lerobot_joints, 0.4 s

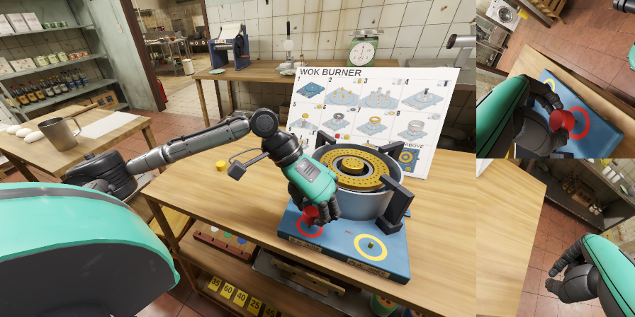R joints 112 72 -92 109 75 -70 41, 548 -297 178, -1 0 -100, 100 0 -1, 0, tips 15 38 124, 16 55 126, 6 44 74, -10 40 66, -21 39 60. L joints 48 66 -37 121 98 -72 -54, 424 168 81, 20 -1 -98, 7 100 0, 29, tips 14 -23 124, 23 -67 125, 6 -67 125, -10 -42 56, -22 -41 51. Torso joints 220. Base. Head 43 30. Camera 135 61 446, 55 60 -58, 68 -73 -11
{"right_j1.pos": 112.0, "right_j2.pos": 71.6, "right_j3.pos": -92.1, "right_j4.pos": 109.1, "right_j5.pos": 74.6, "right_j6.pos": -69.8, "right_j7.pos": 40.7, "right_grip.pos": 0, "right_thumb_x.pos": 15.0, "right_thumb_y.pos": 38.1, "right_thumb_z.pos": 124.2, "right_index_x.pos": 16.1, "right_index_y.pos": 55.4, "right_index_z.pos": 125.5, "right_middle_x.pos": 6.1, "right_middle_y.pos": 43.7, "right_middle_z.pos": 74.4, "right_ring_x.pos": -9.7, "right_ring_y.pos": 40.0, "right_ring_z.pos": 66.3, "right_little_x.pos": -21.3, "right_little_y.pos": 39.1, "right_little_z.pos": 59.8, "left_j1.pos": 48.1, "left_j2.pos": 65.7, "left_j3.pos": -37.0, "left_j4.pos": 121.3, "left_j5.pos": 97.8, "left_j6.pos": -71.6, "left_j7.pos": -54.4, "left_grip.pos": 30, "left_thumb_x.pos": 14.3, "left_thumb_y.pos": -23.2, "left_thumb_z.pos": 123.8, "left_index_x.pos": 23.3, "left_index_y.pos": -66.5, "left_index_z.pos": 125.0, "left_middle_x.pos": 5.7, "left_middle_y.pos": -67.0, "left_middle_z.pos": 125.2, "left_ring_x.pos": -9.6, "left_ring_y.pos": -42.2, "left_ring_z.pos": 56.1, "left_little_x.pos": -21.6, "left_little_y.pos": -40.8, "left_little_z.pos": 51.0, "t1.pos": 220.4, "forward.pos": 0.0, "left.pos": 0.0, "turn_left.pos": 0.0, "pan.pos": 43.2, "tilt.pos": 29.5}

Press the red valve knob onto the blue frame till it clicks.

{"right_j1.pos": 112.0, "right_j2.pos": 71.6, "right_j3.pos": -92.1, "right_j4.pos": 109.1, "right_j5.pos": 74.6, "right_j6.pos": -69.8, "right_j7.pos": 40.7, "right_grip.pos": 0, "right_thumb_x.pos": 15.0, "right_thumb_y.pos": 38.2, "right_thumb_z.pos": 124.2, "right_index_x.pos": 16.0, "right_index_y.pos": 55.3, "right_index_z.pos": 125.5, "right_middle_x.pos": 6.1, "right_middle_y.pos": 43.7, "right_middle_z.pos": 75.1, "right_ring_x.pos": -9.8, "right_ring_y.pos": 40.0, "right_ring_z.pos": 66.8, "right_little_x.pos": -21.3, "right_little_y.pos": 39.2, "right_little_z.pos": 60.3, "left_j1.pos": 47.8, "left_j2.pos": 65.6, "left_j3.pos": -37.2, "left_j4.pos": 121.3, "left_j5.pos": 97.5, "left_j6.pos": -71.0, "left_j7.pos": -54.7, "left_grip.pos": 15, "left_thumb_x.pos": 15.4, "left_thumb_y.pos": -44.0, "left_thumb_z.pos": 118.0, "left_index_x.pos": 22.1, "left_index_y.pos": -56.6, "left_index_z.pos": 122.1, "left_middle_x.pos": 5.4, "left_middle_y.pos": -56.3, "left_middle_z.pos": 121.8, "left_ring_x.pos": -9.7, "left_ring_y.pos": -42.4, "left_ring_z.pos": 55.8, "left_little_x.pos": -21.2, "left_little_y.pos": -40.8, "left_little_z.pos": 51.1, "t1.pos": 220.4, "forward.pos": 0.0, "left.pos": 0.1, "turn_left.pos": 0.0, "pan.pos": 43.1, "tilt.pos": 29.5}
